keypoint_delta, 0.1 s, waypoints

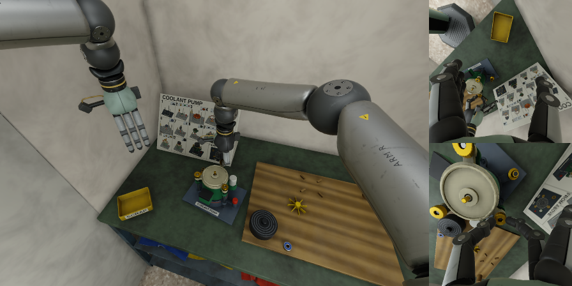R 35 589 491, -1 100 -1, -23 1 97, 16, tips 0 -17 145, 23 103 129, 0 16 147, -23 102 129. L -255 391 444, 0 100 -1, -51 0 86, 126, tips 0 76 145, 23 -74 147, 0 -74 147, -23 -74 147. Base. Head -1 45. Camera 1617, 0 71 70, 100 0 0

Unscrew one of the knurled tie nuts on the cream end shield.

R500503499520500513481499489t500500500i500499500m500500500r500499500 L500501500500499501500499501 B500500500
